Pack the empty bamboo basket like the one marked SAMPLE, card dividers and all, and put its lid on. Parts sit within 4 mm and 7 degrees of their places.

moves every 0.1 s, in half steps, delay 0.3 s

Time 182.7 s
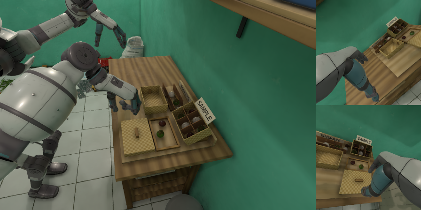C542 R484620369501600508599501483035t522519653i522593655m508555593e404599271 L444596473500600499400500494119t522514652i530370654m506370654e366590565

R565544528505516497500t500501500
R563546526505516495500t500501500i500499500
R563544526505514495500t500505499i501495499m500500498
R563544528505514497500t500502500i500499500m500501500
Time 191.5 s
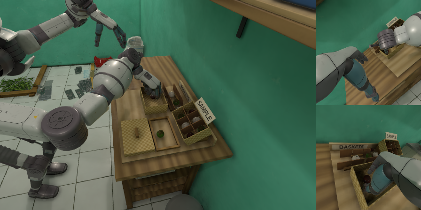C542 R506653438509598515585500448024t522527654i522589655m509554592e436612336 L444596473500600499400500494119t522514652i530370654m506370654e366590565

R491500481495500509500
R492500485496500507500
hold
R501500498
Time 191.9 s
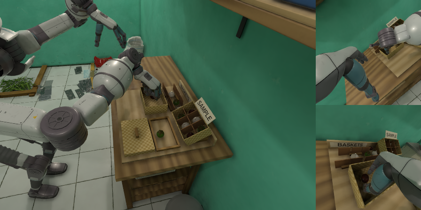C542 R504654435504599512585503448024t521527654i522589655m509554592e436611335 L444596473500600499400500494119t522514652i530370654m506370654e366590565

hold
hold
R499500496499500502500t500505500i501495500
R498500493t500508500i501491500
R498500493499500504500t500511500i501488500
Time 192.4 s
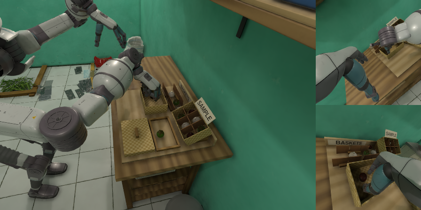C542 R503654434502599511585504448024t521527654i522589655m509554592e436611335 L444596473500600499400500494119t522514652i530370654m506370654e366590565

R497502495t500505500i501493500
Rt500504500i501495500
Rt500501499i501497499
R501500498t500505499i501494499m500500498
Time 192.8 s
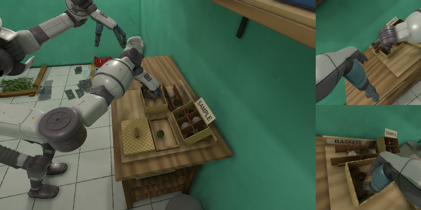C542 R503654433500599511585506448009t522536654i523578655m509554593e436611334 L444596473500600499400500494119t522514652i530370654m506370654e366590565

Rt500503500i500499500m500501500
Rt500501500i500499500
Rt499500500i499502500
Rm500500501
R499500502
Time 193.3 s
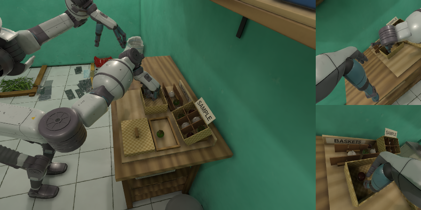C542 R503654433500599511585506448004t522540653i524574655m509555592e436611334 L444596473500600499400500494119t522514652i530370654m506370654e366590565

R502500507501498498500i500501500
R505500512501498496500
R508500517500500494500
R509500519500500492500
R509500519500500492500
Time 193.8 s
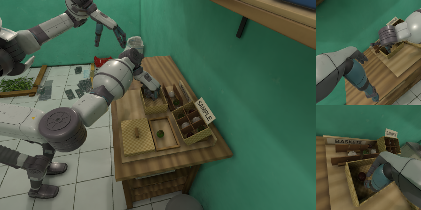C542 R503654434501599511586505449005t521540653i524576655m509555593e436611335 L444596473500600499400500494119t522514652i530370654m506370654e366590565

R508502515t500502500i500498500m500500499
R504502509501500496500t501504499i501496499m500500496
R501500502501500498500t501501500i500499500m500499500
Rt500502500i500498500m500500499
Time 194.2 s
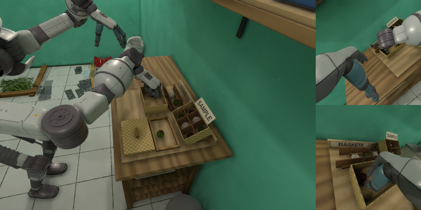C542 R505654438506599511586501449005t521540653i524576655m509555593e436611338 L444596473500600499400500494119t522514652i530370654m506370654e366590565

Rm500500498
Rt500498500i500502500m500500501
hold
hold
hold
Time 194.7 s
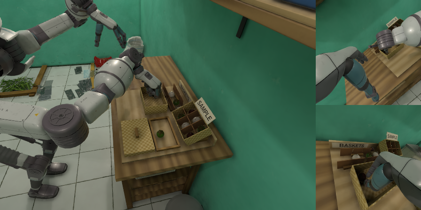C542 R506654438507599511586500449001t521543653i524573654m509554590e436611338 L444596473500600499400500494119t522514652i530370654m506370654e366590565

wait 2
R501500502
R505500505
R504500507
R504500507
hold
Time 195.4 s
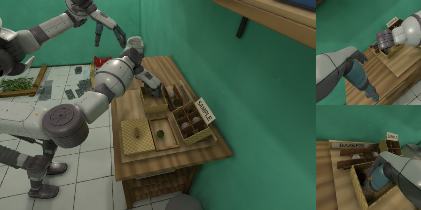C542 R506654438507599511586500449004t521540653i524576654m509554592e436611339 L444596473500600499400500494119t522514652i530370654m506370654e366590565

R501500502
hold
R499496498
R495492495
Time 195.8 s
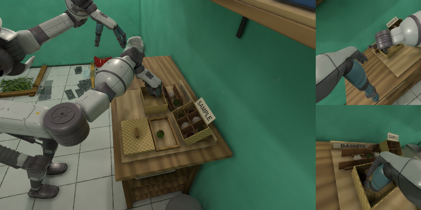C542 R507654440507599511586500449004t521540653i524576654m509554592e436611340 L444596473500600499400500494119t522514652i530370654m506370654e366590565

R496478493
R496466493
R493458488
R488460482
